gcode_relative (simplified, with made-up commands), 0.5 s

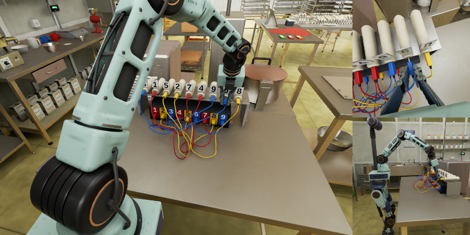R 608 -292 1031, 35 -3 -94, -8 -100 0, 14. Base. Camera -110 -181 1465, 79 13 -60, 14 -99 -3

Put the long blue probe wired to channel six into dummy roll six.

G91 G1 X23.7 Y-1.3 Z0.5 A-0.1 B-0.8 C-0.1 S0.0
M100 (base) -0.3 0.0 0.0
